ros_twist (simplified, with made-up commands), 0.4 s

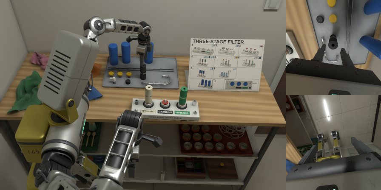R 309 -144 1112, 0 0 -100, 0 -100 0, 110. L 340 611 990, 0 0 -100, 33 94 0, 48. Base. Camera 343 -675 1938, 0 72 -69, 100 1 1

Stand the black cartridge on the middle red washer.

right_twist: {linear: {x: 0.000, y: 0.000, z: 0.000}, angular: {x: 0.00, y: 0.00, z: 0.00}}
right_gripper: {position: 0.110}
left_twist: {linear: {x: -0.003, y: -0.001, z: -0.022}, angular: {x: 0.00, y: 0.00, z: 0.00}}
left_gripper: {position: 0.048}
cmd_vel: {linear: {x: 0.000, y: 0.000}, angular: {z: 0.000}}
